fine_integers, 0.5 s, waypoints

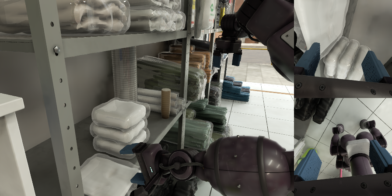R 454 69 315, 0 0 -100, 0 -100 0, 94. L 187 586 99, 71 60 -36, 27 24 93, 82. Camera -292 700 474, 89 -30 -33, -32 -95 -1
45362,6863,31463,-31409,0,43,9400,18652,58647,9874,9439,20520,14003,8200

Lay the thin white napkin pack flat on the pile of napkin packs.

45402,6863,31331,-31411,-6,4,9400,16349,56898,2274,9035,17803,15504,6880
